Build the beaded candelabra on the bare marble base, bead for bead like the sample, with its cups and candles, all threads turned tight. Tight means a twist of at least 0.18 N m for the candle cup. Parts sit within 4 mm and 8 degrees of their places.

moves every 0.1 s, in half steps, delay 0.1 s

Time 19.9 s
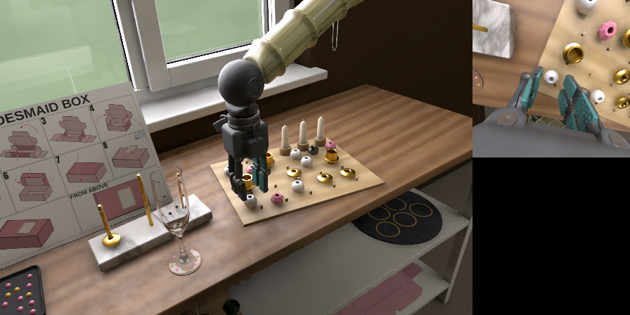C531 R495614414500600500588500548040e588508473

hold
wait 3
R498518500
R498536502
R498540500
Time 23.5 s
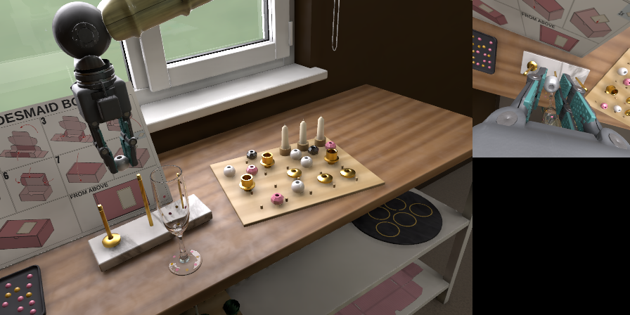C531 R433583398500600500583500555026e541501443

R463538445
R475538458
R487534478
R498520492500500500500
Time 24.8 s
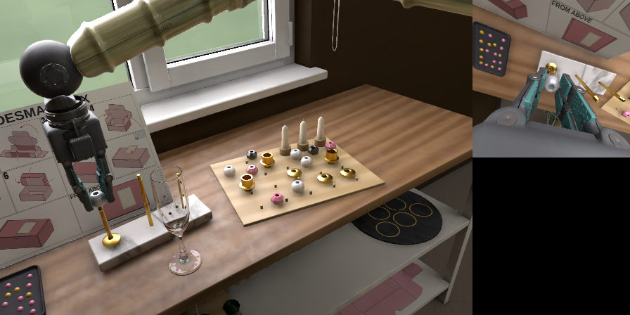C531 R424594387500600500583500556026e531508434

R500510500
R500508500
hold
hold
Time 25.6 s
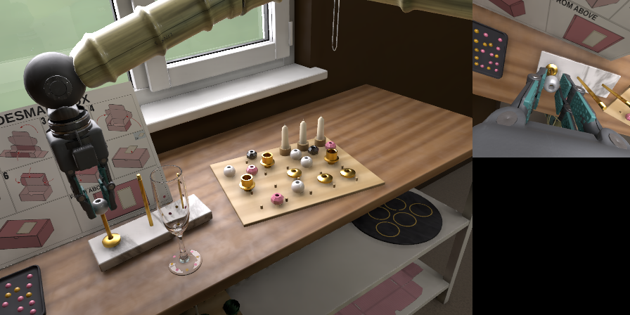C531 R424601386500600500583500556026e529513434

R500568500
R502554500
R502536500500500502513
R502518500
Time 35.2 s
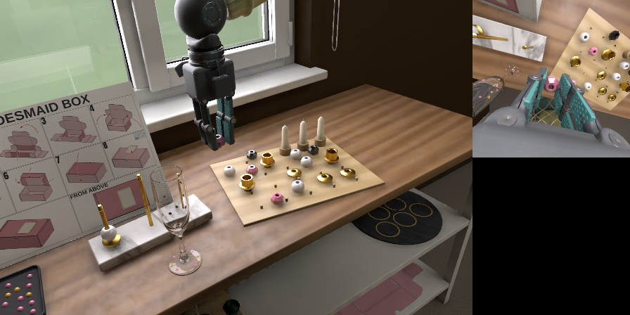C531 R478581411501600500585500553025e580494466

R402502456500498502500
R402500456500496502500
R402502456
R403504458500498502500
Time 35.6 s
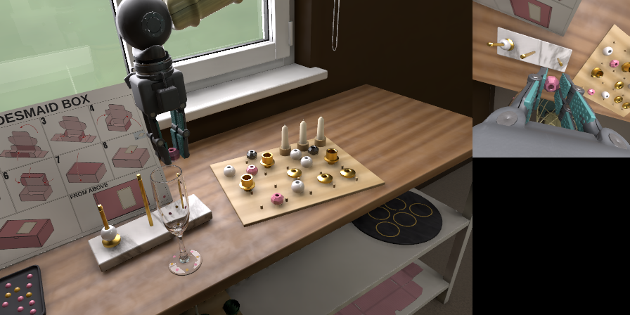C531 R456582401501600500584500555025e559497456

R403502458
R407504459500498502500
R416512463
R432530472
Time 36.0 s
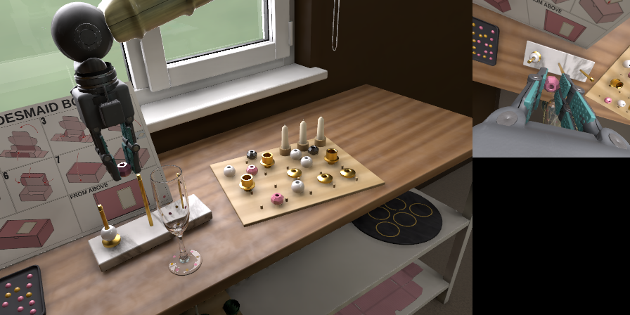C531 R433583390501600499583499556025e537502439

R453546482
R476548493
R492540500
R498524500
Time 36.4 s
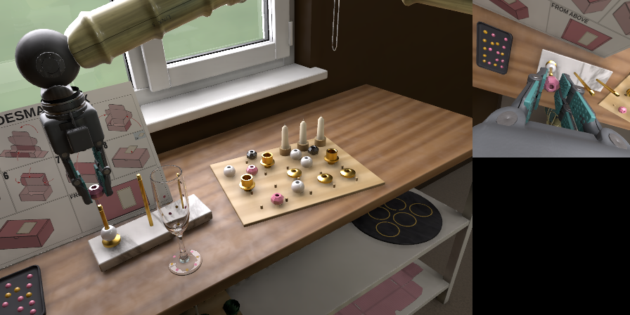C531 R424592386501600500583500556025e531508434

hold
hold
hold
hold
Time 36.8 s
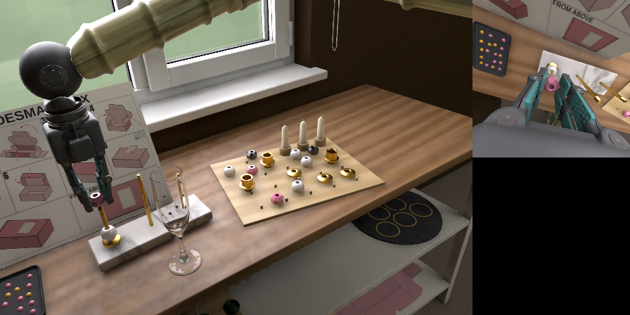C531 R424594386500600500583500556025e530509434

hold
hold
R500500502
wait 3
R502500498
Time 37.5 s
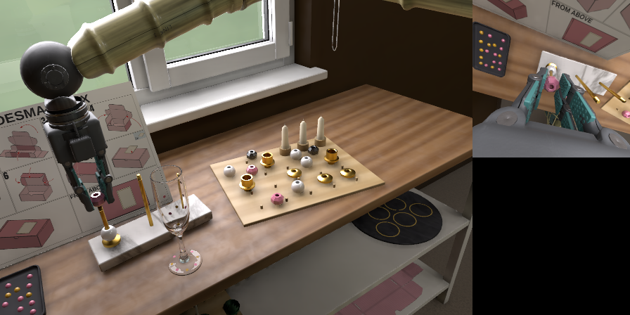C531 R424594387500600500583500556025e531509435

R502502498
R500506500
R500510500
R500512500
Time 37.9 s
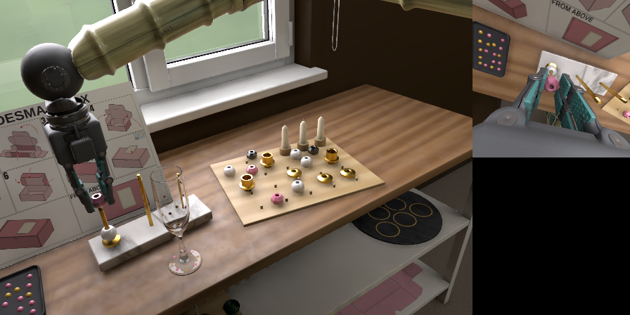C531 R424595387500600500583500556025e530510435

R502510498
hold
hold
R500504500
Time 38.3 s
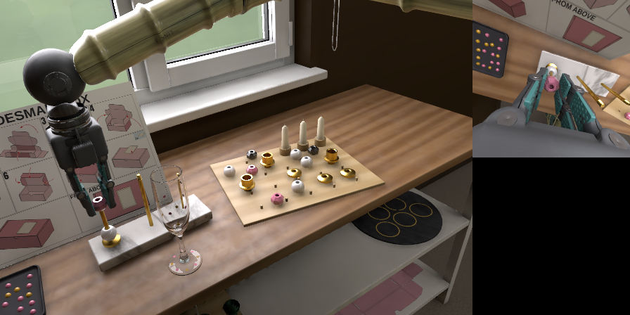C531 R424596386500600500583500556025e530510435

R500530500
R498556500
R498560500
R500544500500500500515
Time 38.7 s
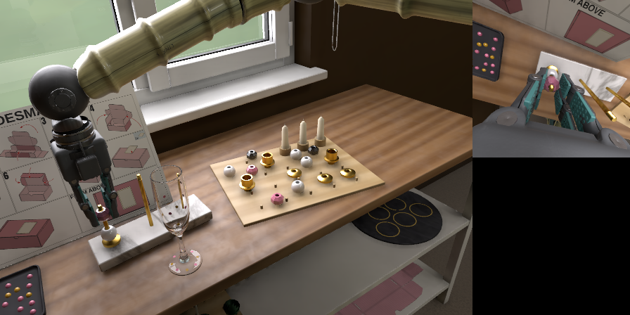C531 R424604387500600500583500556025e529514434

R502520500
hold
R500500500
hold
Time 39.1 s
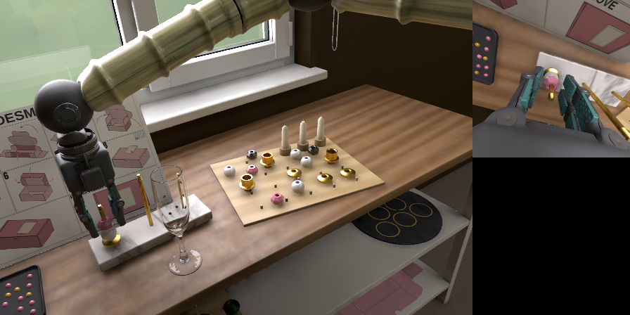C531 R424609387500600500583500556040e529517434

hold
hold
R500476500
R500450500
R500424500
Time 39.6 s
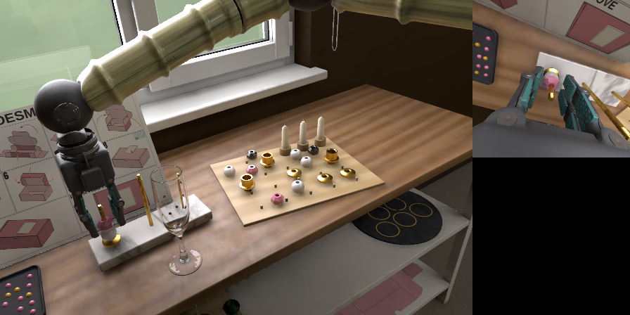C531 R424605387500600500583500556040e529514434

R502410500
R505408503
R512418508500498500500
R527440521500496500500
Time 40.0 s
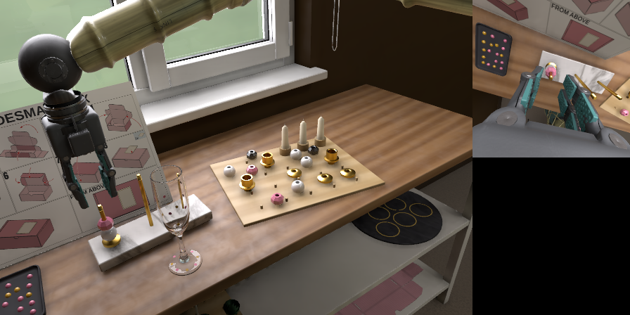C531 R424589387500600500583500556040e532507435

R546466535
R562488548500498500500
R576502557500496500500
R583508562500496498500
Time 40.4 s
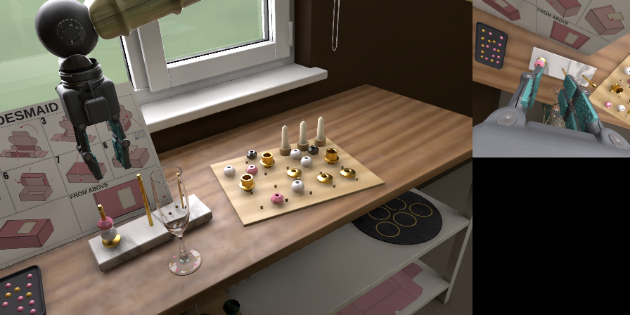C531 R436580395499600500581501558040e546500447

R585510563500496498500
R585512563500496498500
R585514563500496498500
R585512563500496498500
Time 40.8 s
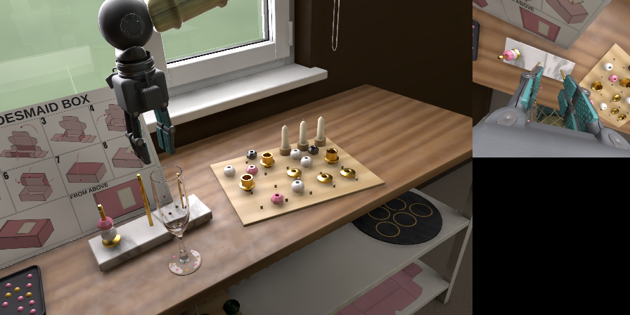C531 R452582407499600500579500561040e559499457

R585512563500496498500
R583510564500496498500
R583510564
R583510562500496498500
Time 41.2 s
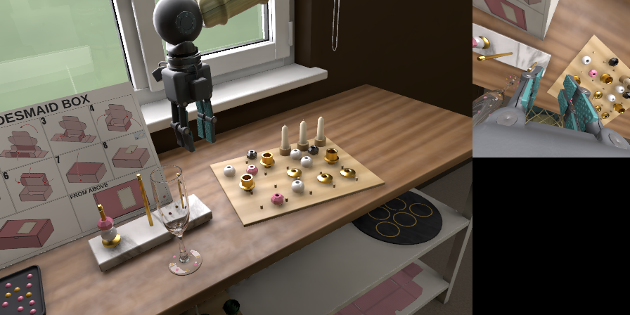C531 R473585423499600500577500563040e584500470

R585512561
R585512563502496500500
R583510562502496500500
R583510562500496498500
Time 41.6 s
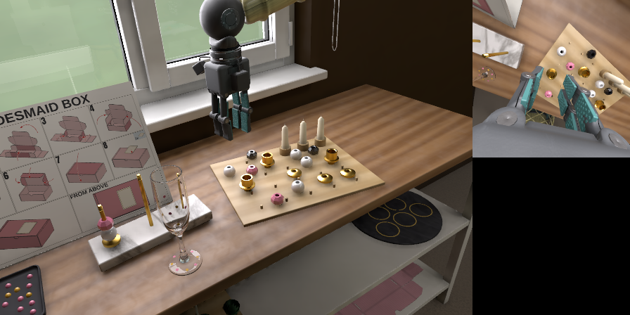C531 R490588435499600500576500565040e600501475

R583510564500496498500
R583512562500496498500e595522514
R585512561500496498500e601522511
R578516557e587522506
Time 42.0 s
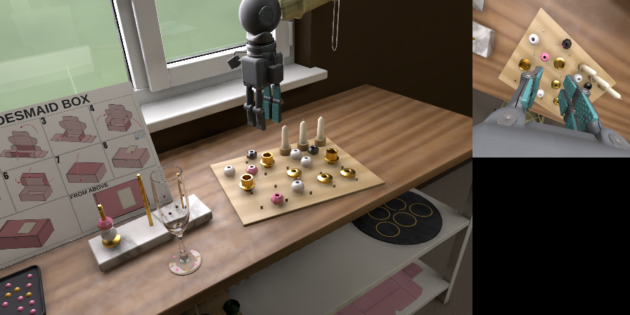C531 R511590451500600500573500568040e627506479

R568520551502498500500
R553538538502496500500
R537554527
R520572516
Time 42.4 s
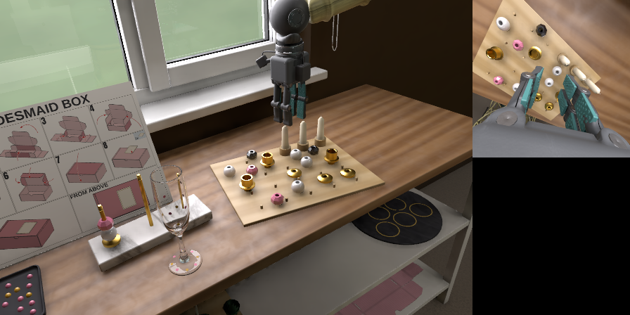C531 R524595460499600500572500570040e639509479

R508578507
R502564500
R500542498500500500500
R502520498
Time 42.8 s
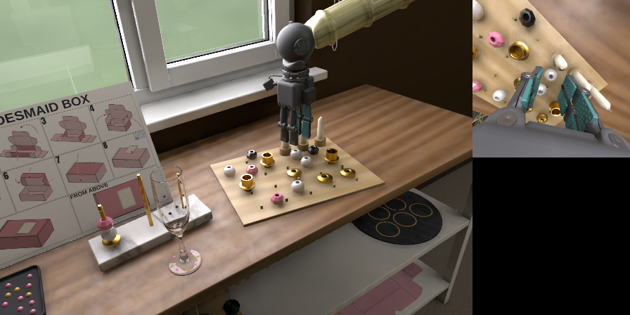C531 R526612463500600500572500570040e638515480

R500506498
hold
hold
hold
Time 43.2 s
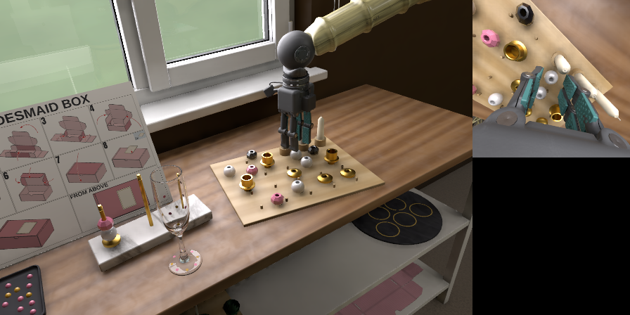C531 R526614462500600500572500570040e638516480

hold
R500520500500496500500e500512502
R502540500500492500500e490522502
R502544498e488522503
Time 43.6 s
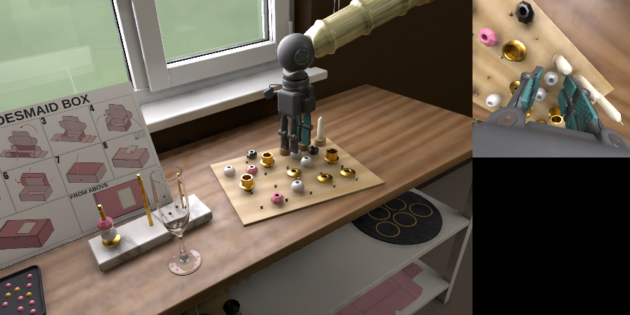C531 R527618462500600500570500572040e637518480

R500532498
R500516498
hold
hold
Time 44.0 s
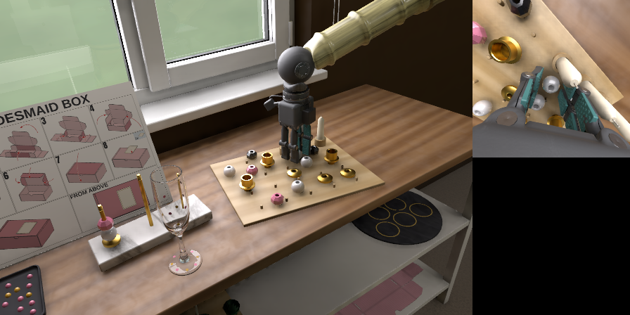C531 R527623462500600500569500572040e636520481

R500498500500500500475
hold
hold
hold
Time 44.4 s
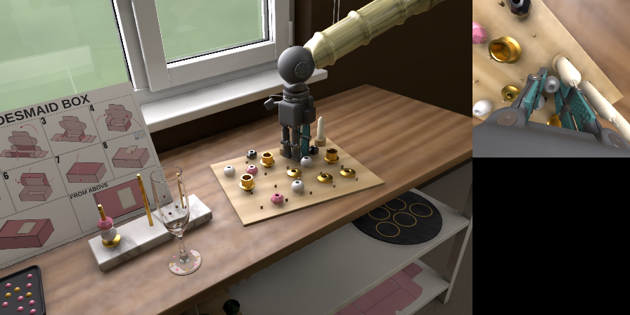C531 R527622462500600500569500572025e636520481

hold
hold
R498478498
R498452498
R500426500
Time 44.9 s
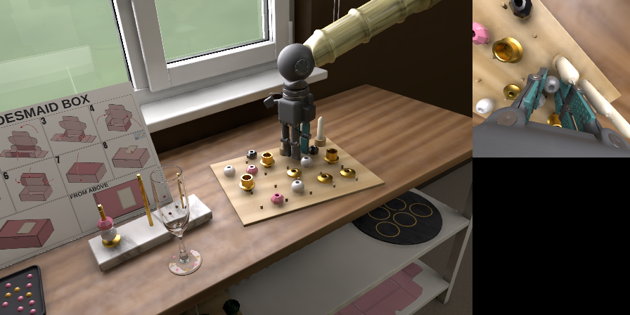C531 R526618462500600500569500572025e637518480

R500410500
R497404497500502498500
R490410492500504498500e505470495
R476424483500504500500e487476497
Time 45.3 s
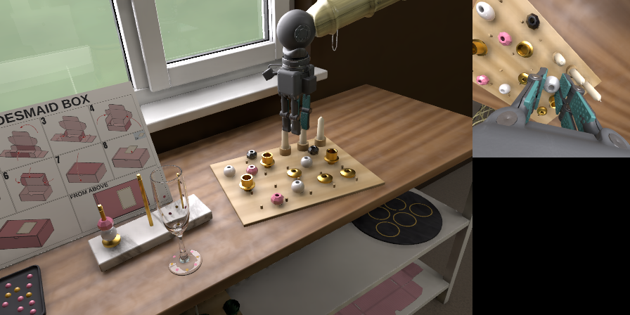C531 R526598462500600500570500571025e641510479

R461442472500504500500
R444460459500504498500
R429472448500504500500
R419478440500504500500
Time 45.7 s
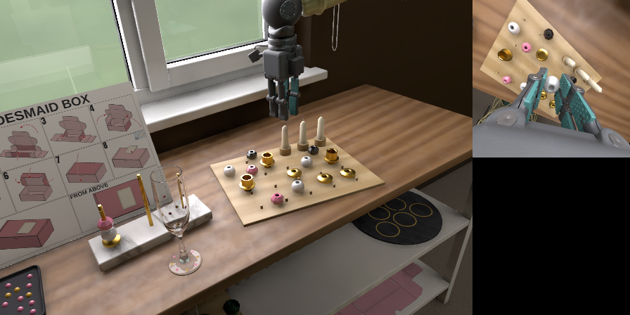C531 R514588453500600500572500569025e629504479

R417480436500506500500
R417482436
R417482438500504502500e411488485
R417482438500506502500
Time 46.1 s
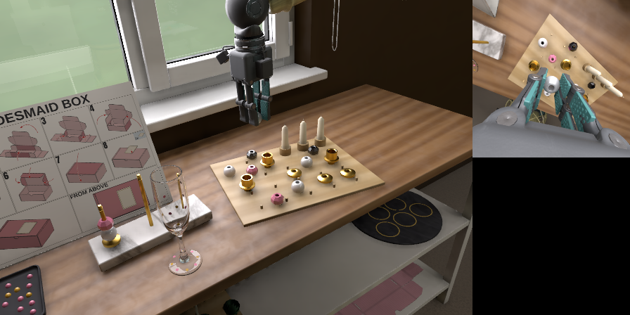C531 R496584440501600500575499566025e607500476

R417482436
R417484436500504500500
R417486436500506502500
R415488437500506502500
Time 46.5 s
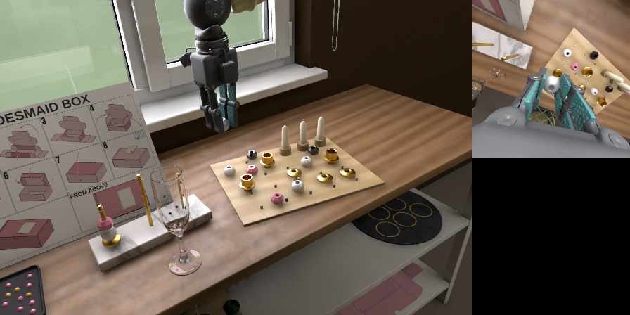C531 R478580426500600501577499563025e586496469

R417490436
R417494436500504500500
R417498438500506502500
R415500437
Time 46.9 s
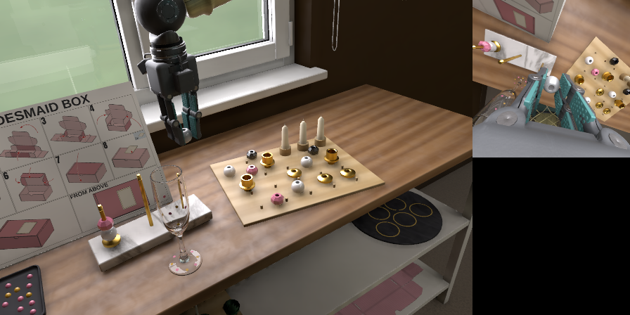C531 R459579413501600500580499560025e566495460

R415504437500504502500
R417510436500506502500
R417514436
R417518440500504502500
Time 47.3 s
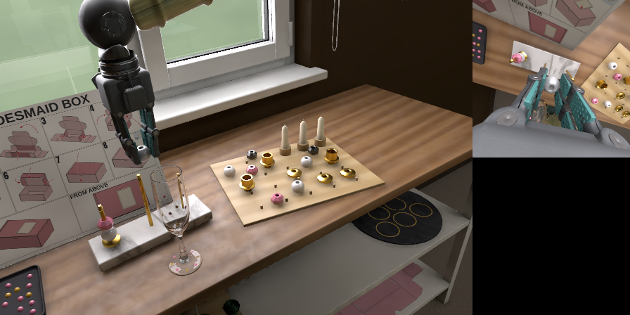C531 R440581399501600500582499558025e547498447

R422524443
R434536451500502502500
R451544462
R473544479
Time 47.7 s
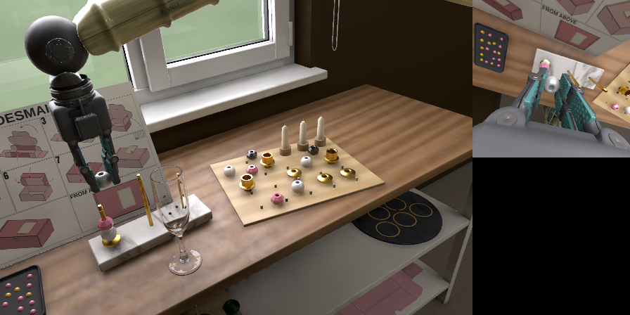C531 R427587389501600500583499556025e535503437

R488536492
R498522500
hold
hold
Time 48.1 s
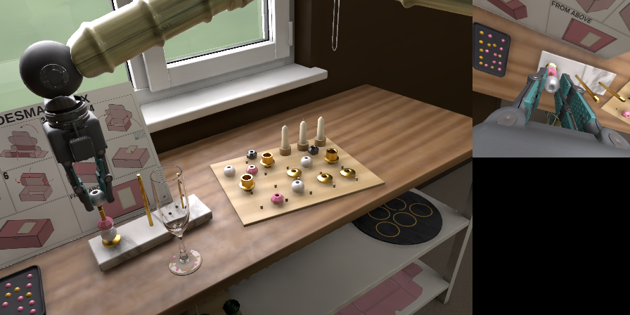C531 R424594387500600500583500556025e530508434

R500498500
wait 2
R500500498
R502502498
R502506498
R500510500
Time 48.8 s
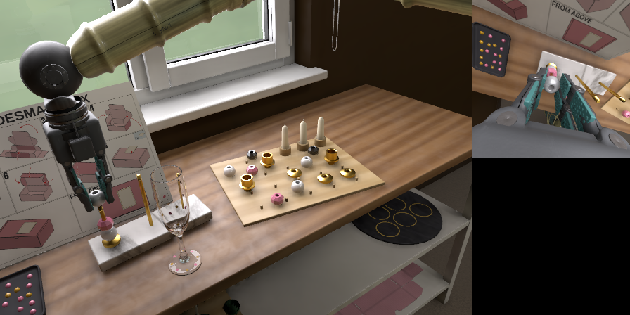C531 R424594386500600500583500556025e530508434

R500512500
R500512500
R500510498
R500510498
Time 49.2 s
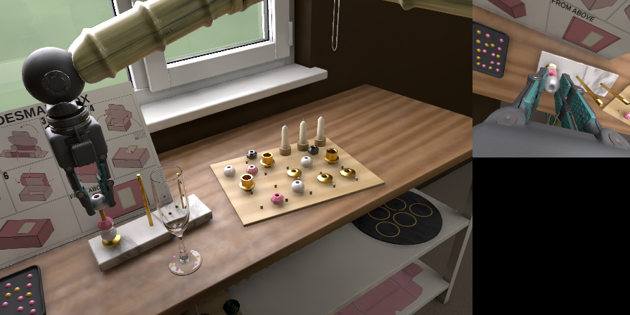C531 R424596387500600500583500556025e530509434

R500510500
R502512500
R502512500
R500510500
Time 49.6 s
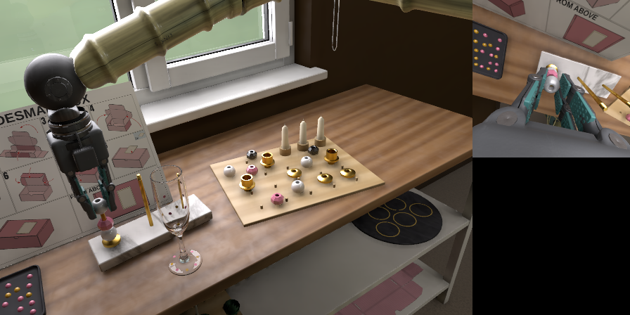C531 R424599386500600500583500556025e530511434

R500510500
R500510500
R500510500
R500510500
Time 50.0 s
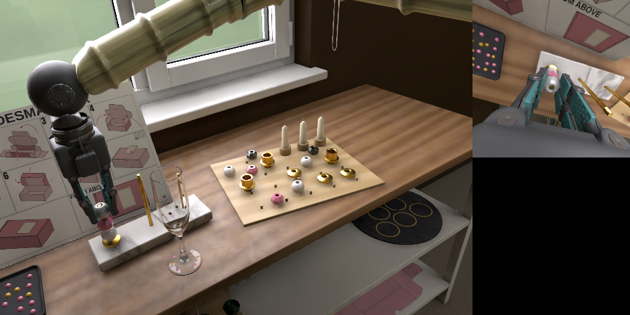C531 R424601386500600500583500556025e529512434

hold
R500502500
hold
hold
R500500500500500500515
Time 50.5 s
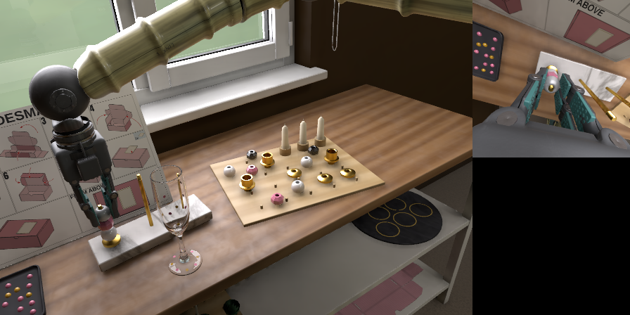C531 R424603387500600500583500556025e529513434

hold
hold
hold
hold
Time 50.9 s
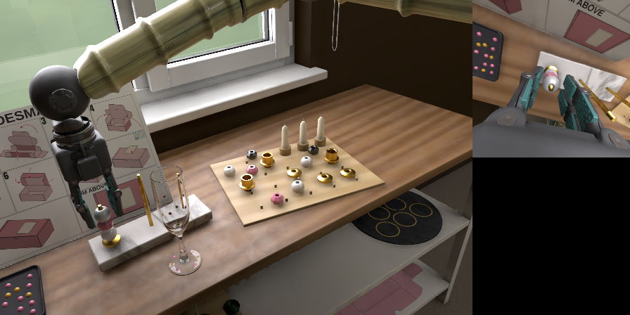C531 R424603387500600500583500556040e529513434

hold
R500476498
R502450500
R509426502
R520418508500502500500
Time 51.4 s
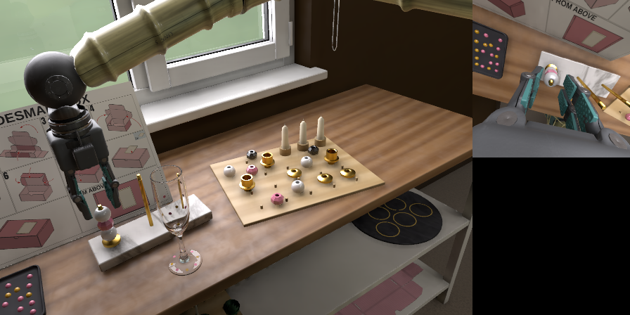C531 R425593387500600500583500556040e531507435

R541428518500504500500
R563448527500504498500
R581466534500506498500
R592478539500506498500
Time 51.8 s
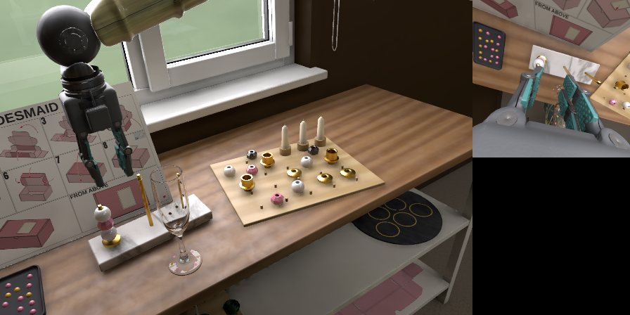C531 R435582391500600501584500554040e539500441

R601488541498506498500
R601494541498506498505
R602504543500506498500
R599512542500506498500
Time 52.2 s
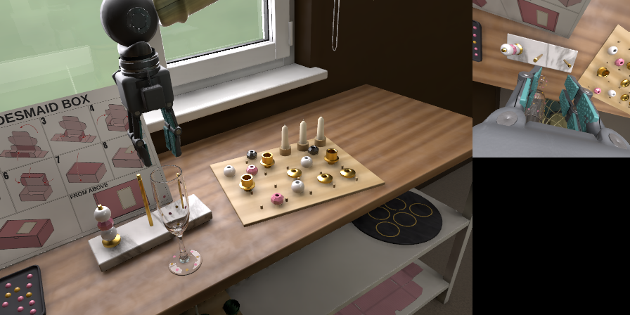C531 R459579401499600500587501550045e562494457

R599518542500508498500
R599524542500506498500
R599530542500506498500
R598534538500506498500
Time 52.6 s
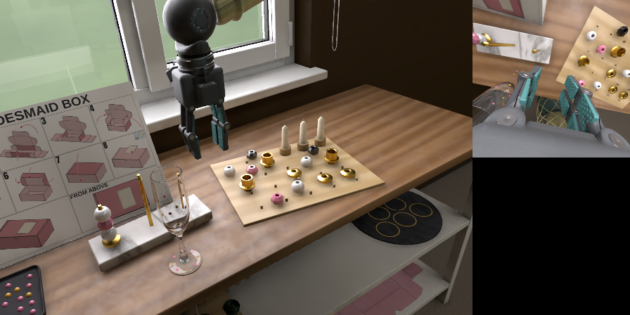C531 R481584410499600500589501545045e582494467

R594536539500506498500
R594540539500506498500e587524534
R592542539500508498500e589528532
R592544537500508498500e588526526
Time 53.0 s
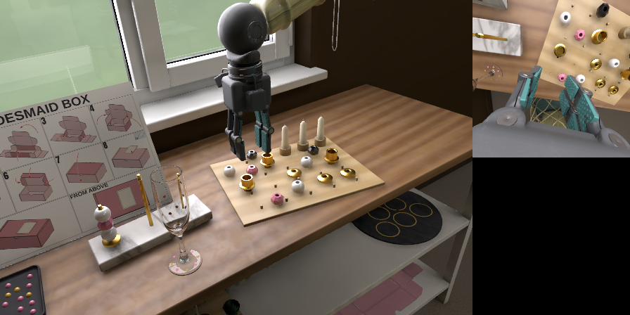C531 R499592418499600500591501541045e597497473

R592544537500506500500e591526521
R592542537502506500500e594528518
R592542537502506498500
R590542538500506498500
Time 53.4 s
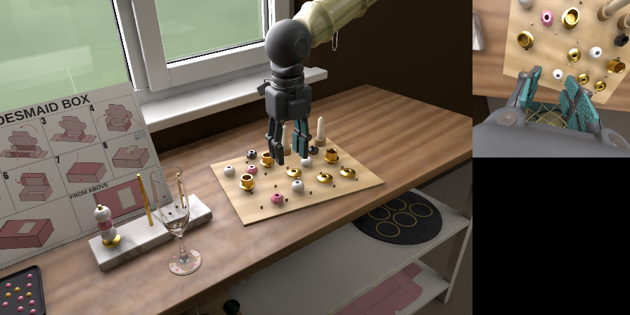C531 R522603427499600500593500536045e623504478

R586542537
R578540530
R554534521
R531528512
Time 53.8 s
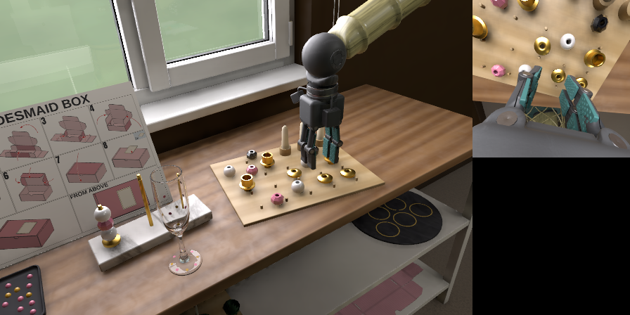C531 R538611433499600500594501535045e638509479

R513516505
hold
hold
hold
hold
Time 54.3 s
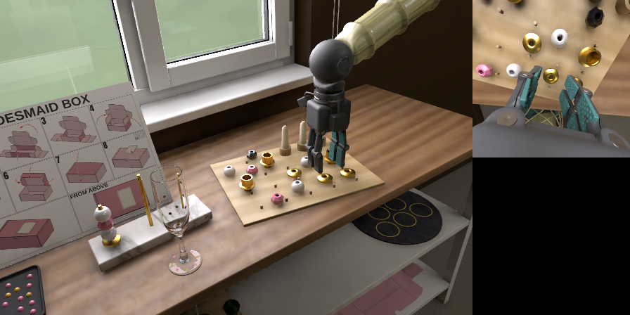C531 R540613434500600500594500535045e642511479

hold
R500524498e495516503
R500546498
R500550500
R498536500
